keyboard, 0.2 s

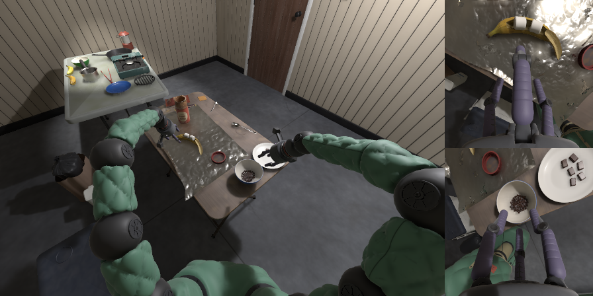R 196 639 497, -33 86 39, 73 -3 69, 45. L -267 712 710, 13 92 37, 97 -20 14, 70. Camera 844, 0 75 66, 100 0 0

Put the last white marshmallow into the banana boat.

L> a18 r17 s26 q4
